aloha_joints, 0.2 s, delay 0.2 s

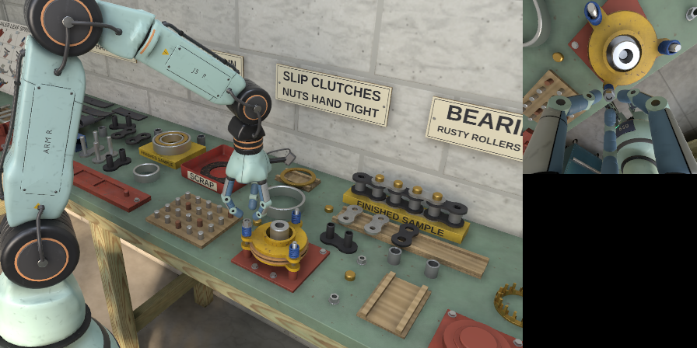R joints 26 1 115 6 53 130, 339 -167 135, 0 0 -100, -94 -35 0, 27, tips 0 -22 146, 18 10 147, -19 11 146. Torso joints 160. Base. Camera -337 -685 707, 71 51 -49, 59 -81 0
[0.461, 0.026, 2.015, 0.107, 0.922, 2.269, 0.19, 0.000, -0.022, 0.146, 0.018, 0.010, 0.147, -0.019, 0.011, 0.146, 0.160, 0.000, 0.000, 0.000]

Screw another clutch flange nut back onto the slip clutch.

[0.559, 0.209, 1.745, 0.113, 1.020, 1.691, 0.19, 0.000, -0.021, 0.146, 0.018, 0.010, 0.146, -0.019, 0.011, 0.146, 0.160, 0.000, 0.000, 0.000]
